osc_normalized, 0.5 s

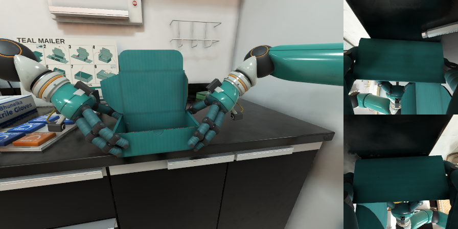R 516 -63 28, -9 73 -68, -99 -12 0, 126, tips 0 -76 145, 12 64 147, -12 75 147. L 501 94 32, 8 -74 -67, 99 11 0, 107, tips 0 62 146, 12 -62 147, -12 -62 147. Base. Head -3 20. Camera 201 -5 183, 94 -5 -34, -6 -100 0

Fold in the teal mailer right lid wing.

[0.000, 0.000, 0.000, 0.000, 0.000, 0.000, -0.54, 0.000, 0.197, 0.032, 0.000, -0.151, 0.023, 0.000, -0.170, 0.032, 0.000, 0.000, 0.000, 0.000, 0.000, 0.000, -0.46, 0.000, 0.000, 0.000, 0.000, 0.000, 0.000, 0.000, 0.000, 0.000, 0.000, 0.000, 0.000, 0.000, 0.000]
